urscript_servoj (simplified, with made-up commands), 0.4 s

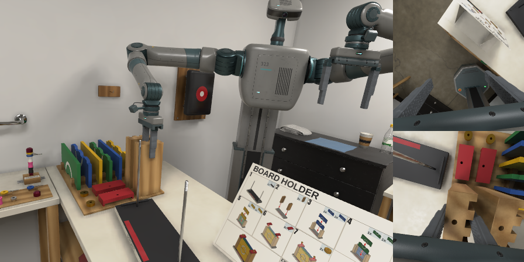R joints 63 92 -92 123 75 -66 82, 356 -528 192, 0 0 -100, -74 -67 0, 49. L joints 104 35 -83 116 -73 98 -97, 504 134 495, 0 0 -100, 0 -100 0, 128. Torso joints 889. Base. Camera 1325 -298 551, -97 -4 -24, -6 99 10
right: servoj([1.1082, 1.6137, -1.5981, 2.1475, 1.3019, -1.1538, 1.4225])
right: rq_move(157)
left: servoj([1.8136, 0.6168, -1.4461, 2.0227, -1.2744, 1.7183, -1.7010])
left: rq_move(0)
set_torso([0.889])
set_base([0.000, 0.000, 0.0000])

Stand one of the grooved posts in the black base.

right: servoj([1.1338, 1.6392, -1.5575, 2.1734, 1.3445, -1.2074, 1.4080])
right: rq_move(176)
left: servoj([1.8136, 0.6185, -1.4456, 2.0249, -1.2743, 1.7180, -1.7004])
set_base([0.000, 0.000, 0.0002])
